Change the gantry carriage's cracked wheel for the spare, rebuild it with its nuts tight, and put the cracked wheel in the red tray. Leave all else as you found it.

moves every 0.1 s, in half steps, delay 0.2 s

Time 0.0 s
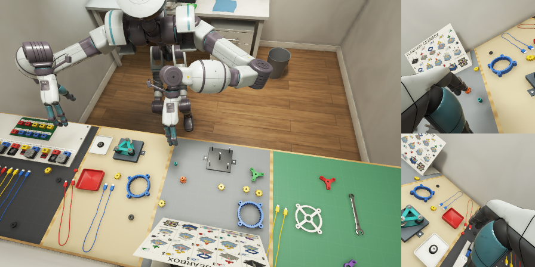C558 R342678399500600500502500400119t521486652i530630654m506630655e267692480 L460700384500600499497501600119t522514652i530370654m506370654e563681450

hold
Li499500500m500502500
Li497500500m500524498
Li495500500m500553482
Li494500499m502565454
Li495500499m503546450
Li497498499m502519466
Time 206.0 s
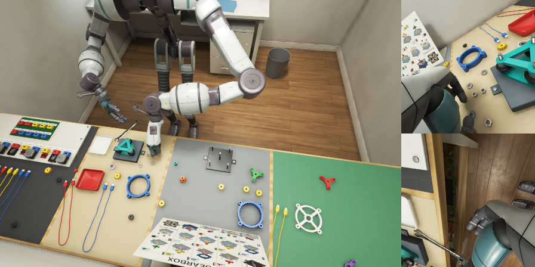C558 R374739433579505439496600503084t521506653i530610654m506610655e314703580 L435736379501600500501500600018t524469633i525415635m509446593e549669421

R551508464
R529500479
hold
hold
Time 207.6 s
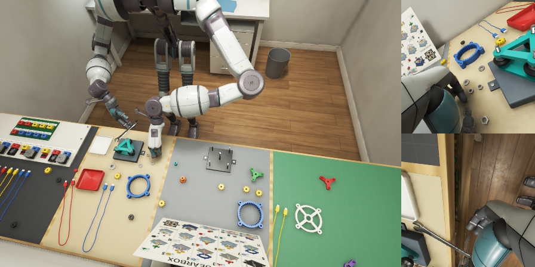C558 R385742424579506439495600503084t521506653i530610654m506610655e322714569 L435741379501600500501500600018t524469633i525415635m509446593e548671421

L500498500
hold
Li500500501
L500502500
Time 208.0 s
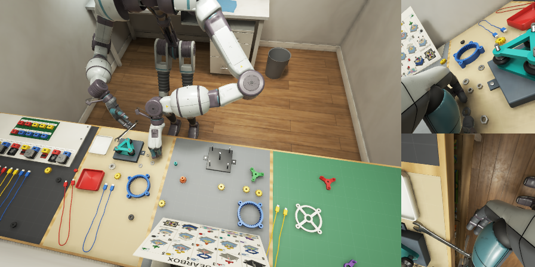C558 R385742424579506439495600503084t521506653i530610654m506610655e322714569 L435742379501600500501500600018t524469633i525415635m509446593e548671422

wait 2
Lt500496500i500504500
Lt500495500i500505500
Li501505500
Li501505500
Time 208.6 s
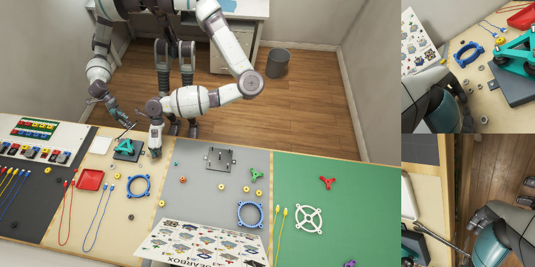C558 R385742424579506439495600503084t521506653i530610654m506610655e322714569 L435742379501600500501500600015t524467633i526417635m509446593e548671422

Lt500498500i500505500
Li500505500
Lt500497500i500505500
Lt500497500i501505500
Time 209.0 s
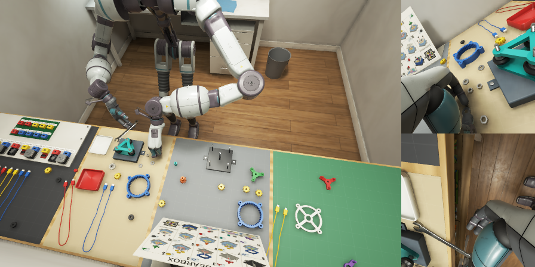C558 R385742424579506439495600503084t521506653i530610654m506610655e322714569 L435742379501600500501500600008t524463633i526424635m509446593e548671422

Lt500496500i501505500
Lt500500499i500501499
Lt500497498i500503498m500500498
Lt501494497i501505497m500501496
Lt501493497i501506497
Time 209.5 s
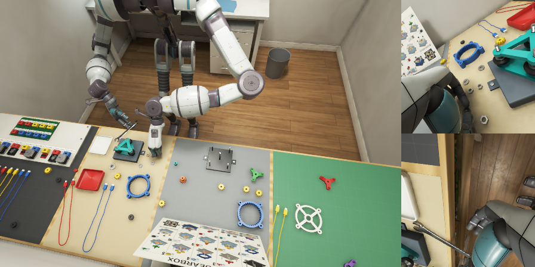C558 R385742424579506439495600503084t521506653i530610654m506610655e322714569 L435742379501600500501500600004t524461634i527427636m509446593e548671422

L500502500t501492497i501507497m500500496
Lm500500496
Lm500500496
Lm500500496
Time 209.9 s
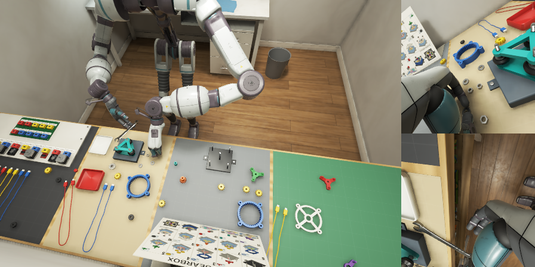C558 R385742424579506439495600503084t521506653i530610654m506610655e322714569 L435742379501600500501500600004t524462633i527427635m509447589e548671422

L500504500
Lm500500496
hold
hold
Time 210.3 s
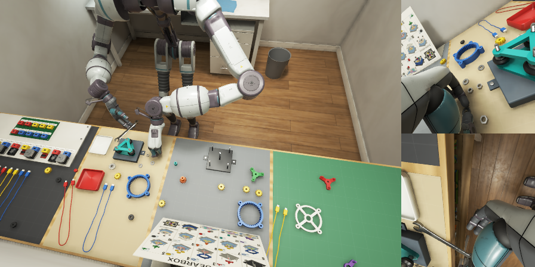C558 R385742424579506439495600503084t521506653i530610654m506610655e322714569 L435742379501600500501500600004t524461633i527427635m509446584e548671422

L500494500m500499498
L500484500
L502468499
L500454500m500499499
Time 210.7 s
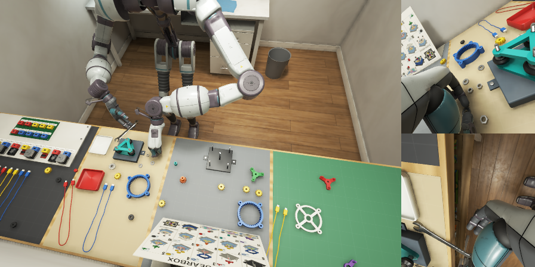C558 R385742424579506439495600503084t521506653i530610654m506610655e322714569 L435742379501600500501500600004t524461634i527427636m509446580e548671422

L500434500e507470489
L497420500e505462483
L485418494500506500500e496462480
L468434492500512500500e485472476
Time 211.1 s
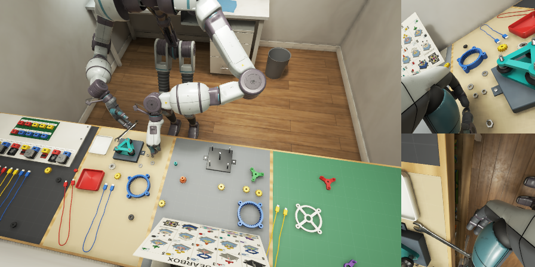C558 R385742424579506439495600503084t521506653i530610654m506610655e322714569 L435733379501600500501500600005t524461634i527427636m509445579e549668421

L446458484500520500500e470482473
L430480480501526502500e458490470
L415494474501532502500e448494468
L406500473500536500500e442496467
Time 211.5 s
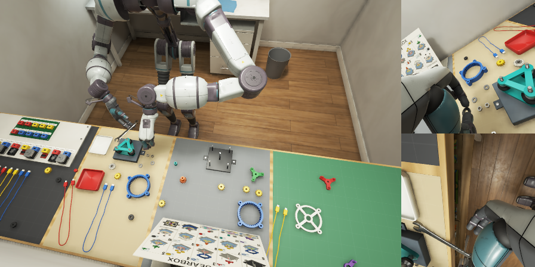C558 R385742424579506439495600503084t521506653i530610654m506610655e322714569 L429719378501600499509501600005t524461634i527427636m509445579e547662416

L412500474498534501500e445496473
L427500480500530503500e455496480
L449506485500522503500
L467512491500514503500
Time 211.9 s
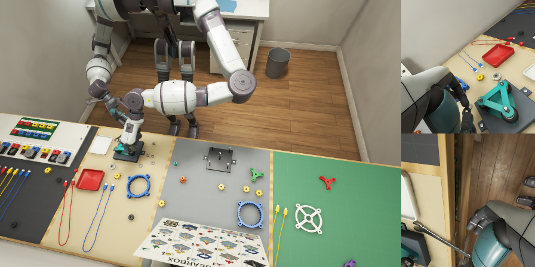C558 R385742424579506439495600503084t521506653i530610654m506610655e322714569 L411718372501600500532500595005t524461634i527427636m509445579e535661409

L483510495
hold
hold
hold
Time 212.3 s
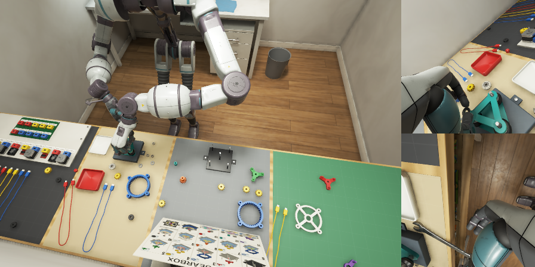C558 R385742424579506439495600503084t521506653i530610654m506610655e322714569 L403719370500600500542500591005t524461634i527427636m509445579e530661407

L500504500
L502508499
L502512499
L502512499
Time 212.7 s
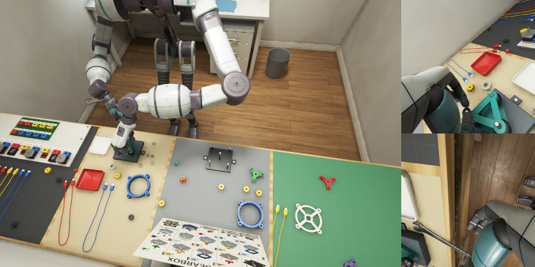C558 R385742424579506439495600503084t521506653i530610654m506610655e322714569 L403719370500600500542500591005t524461634i527427636m509445579e530661408

L500512500
L500512500
L500514500
L500512500
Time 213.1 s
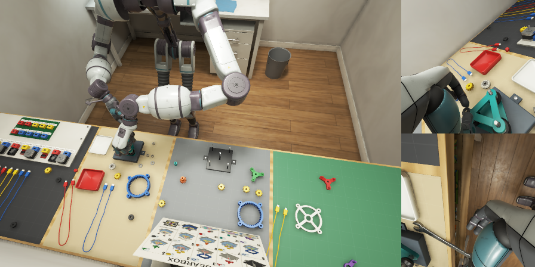C558 R385742424579506439495600503084t521506653i530610654m506610655e322714569 L403722370500600500542500591005t524461634i527427636m509445579e530663408

L500512500
L500510500
hold
L500500500
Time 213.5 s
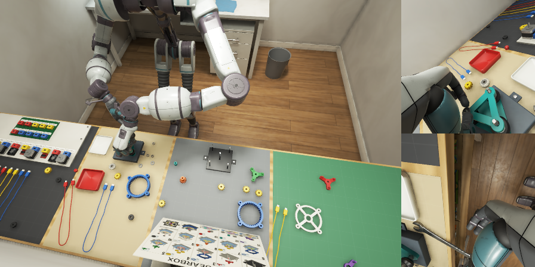C558 R385742424579506439495600503084t521506653i530610654m506610655e322714569 L403724370500600500542500591005t524461634i527427636m509445579e530664409

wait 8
L501500502t500494498
L501498502t500498499i500503499
L500496500t500501500i500499500
L500492500
L500476500t500502500
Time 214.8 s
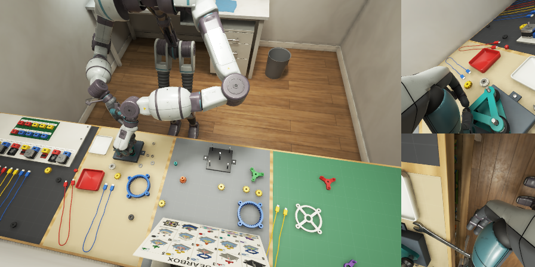C558 R385742424579506439495600503084t521506653i530610654m506610655e322714569 L403725370500600500542500591005t524461634i527427636m509445579e530664409

L504462499500502500500t500503500i499495500m500501505
L521462491500506500500t500506500i499492500m500500507
L540476483500512500500t500508501i499490499m500500507
L567488471500520500500t500505500m500500507e569466519
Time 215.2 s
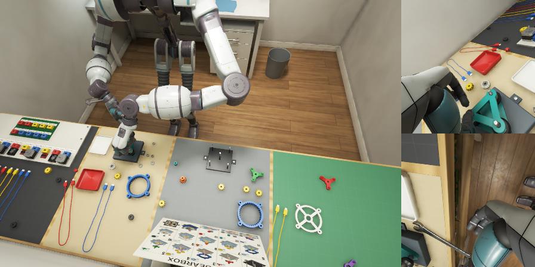C558 R385742424579506439495600503084t521506653i530610654m506610655e322714569 L403720370499600500543501590007t524463633i527425636m509445580e530663408

L586498466502526499500t500501500m500500506e584462527
L593512463502526499500t500499499i500499500m500500505e585466534
L584528468500524500500e572480535
L560554475500518500500e547502529
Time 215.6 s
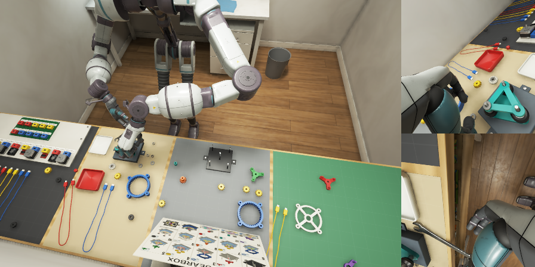C558 R385742424579506439496600503084t521506653i530610654m506610655e322714569 L415717365500600499554500584019t524469634i526416635m509445590e543656411

L534578485500510500500m500500501e519522520
L513580494500504500500
L504570499
L498542501
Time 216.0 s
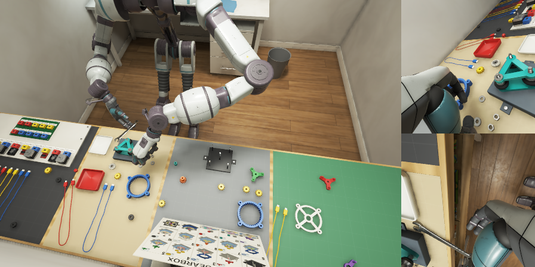C558 R385742424579506439495600503084t521506653i530610654m506610655e322714569 L428727360501600499565500576018t524469633i526415635m509445592e553656417

hold
L500498500
hold
L500502500
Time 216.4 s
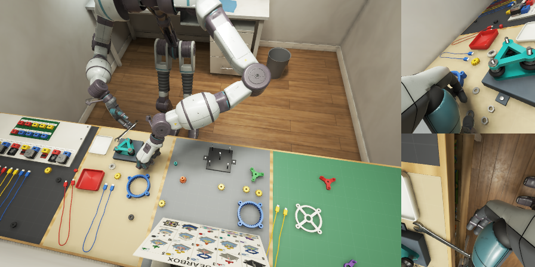C558 R385742424579506439495600503084t521506653i530610654m506610655e322714569 L428737359501600499565500576018t524469633i526415635m509445593e552660418

L500506500
L502510499
L502512499
L502512499
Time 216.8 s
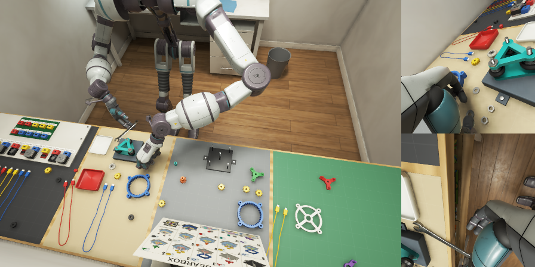C558 R385742424579506439495600503084t521506653i530610654m506610655e322714569 L429737359501600499565500576018t524469633i526415635m509445593e552660419

L500512500
L500512500
L500512500
L500512500
